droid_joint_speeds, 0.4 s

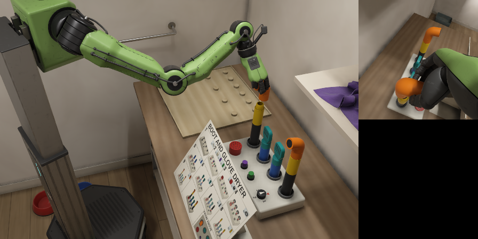R joints 47 35 73 -110 94, 586 -506 382, 34 12 -93, -34 -91 -24, 30, tips 14 21 124, 24 66 125, 6 67 125, -10 43 56. Torso joints 899. Base. Camera -298 -1194 1187, 44 60 -67, 79 -61 -2

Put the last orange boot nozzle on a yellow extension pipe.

[-0.12, -0.01, 0.11, 0.04, -0.14, 0.84, 0.000, 0.000, 0.000, 0.000, 0.000, 0.000, 0.000, 0.000, 0.000, 0.000, 0.000, 0.000, 0.000, 0.000, 0.000, 0.000]
